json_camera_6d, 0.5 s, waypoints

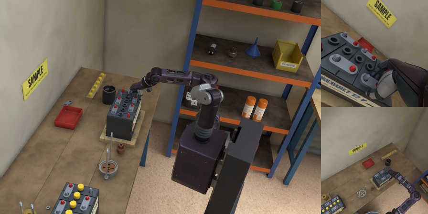R -139 -42 1796, -13 79 60, -95 -28 16, 32, tips 12 16 104, 20 61 105, 6 61 104, -9 36 49, -18 34 45. Base. Camera 2011, 13 -79 -59
{"arm": {"position": [-0.139, -0.042, 1.796], "rotation": [-0.288, 0.549, -0.784, -0.949, -0.276, 0.156], "gripper": 0.032, "thumb": [0.012, 0.016, 0.104], "index": [0.020, 0.061, 0.105], "middle": [0.006, 0.061, 0.104], "ring": [-0.009, 0.036, 0.049], "little": [-0.018, 0.034, 0.045]}, "base": [0.000, 0.000, 0.000]}

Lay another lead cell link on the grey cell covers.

{"arm": {"position": [-0.135, -0.068, 1.778], "rotation": [-0.288, 0.549, -0.784, -0.949, -0.274, 0.157], "gripper": 0.035, "thumb": [0.013, 0.014, 0.104], "index": [0.020, 0.064, 0.105], "middle": [0.005, 0.065, 0.105], "ring": [-0.009, 0.034, 0.054], "little": [-0.017, 0.033, 0.048]}, "base": [0.000, 0.000, 0.000]}
